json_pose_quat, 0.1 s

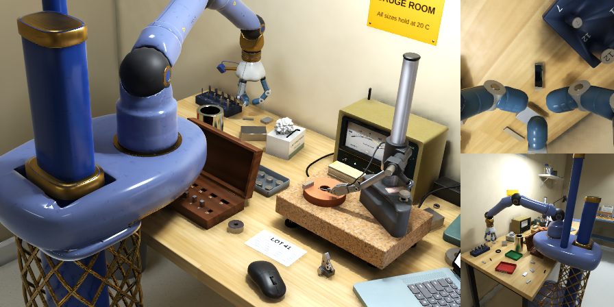R 625 197 57, 0 0 -100, 98 20 0, 19, tips 0 -18 133, 15 9 133, -15 9 133. Base. Camera -809 -1093 942, 63 60 -48, 70 -71 3
{"arm": {"position": [0.625, 0.197, 0.057], "rotation": [0.001, 0.631, 0.776, 0.000], "gripper": 0.019, "thumb": [0.000, -0.018, 0.133], "index": [0.015, 0.009, 0.133], "middle": [-0.015, 0.009, 0.133]}, "base": [0.000, 0.000, 0.000]}

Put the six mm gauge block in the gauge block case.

{"arm": {"position": [0.627, 0.194, 0.048], "rotation": [0.001, 0.634, 0.773, 0.000], "index": [0.014, 0.008, 0.133], "middle": [-0.016, 0.009, 0.133]}}
